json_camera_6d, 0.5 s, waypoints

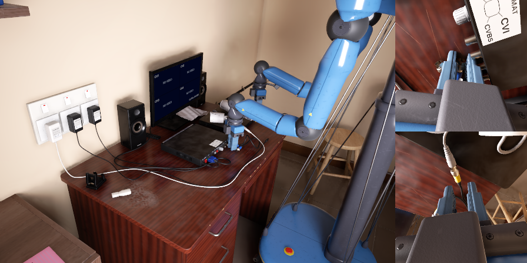R 318 -120 1549, 0 88 47, -9 -47 88, 22. L 162 68 1348, -2 88 47, -39 -44 81, 16. Base. Camera 708, 3 -88 -48
{"right": {"position": [0.318, -0.120, 1.549], "rotation": [-0.996, 0.044, -0.082, -0.093, -0.473, 0.876], "gripper": 0.022}, "left": {"position": [0.162, 0.068, 1.348], "rotation": [-0.920, 0.165, -0.355, -0.391, -0.443, 0.807], "gripper": 0.016}, "base": [0.000, 0.000, 0.000]}

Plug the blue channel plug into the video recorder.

{"right": {"position": [0.318, -0.121, 1.549], "rotation": [-0.996, 0.043, -0.082, -0.093, -0.473, 0.876], "gripper": 0.022}, "left": {"position": [0.184, 0.065, 1.356], "rotation": [-0.920, 0.165, -0.356, -0.391, -0.444, 0.806], "gripper": 0.016}, "base": [0.000, 0.000, 0.000]}
